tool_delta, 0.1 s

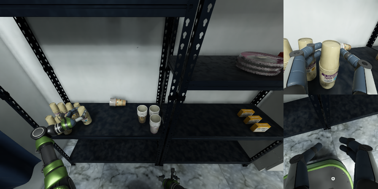R 173 845 214, 12 84 52, 98 -3 -18, 44, tips 0 -31 145, 12 30 146, -12 31 146. L -427 562 530, 34 1 94, 94 -1 -34, 44, tips 0 30 145, 12 -29 147, -12 -32 146. Base. Head 0 38. Camera 1277, 0 62 79, 100 0 0

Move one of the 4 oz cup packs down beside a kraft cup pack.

R500500500500500500501t500500500i500499500m500500500 L484500500500500499485t500486497i500512497m500514497
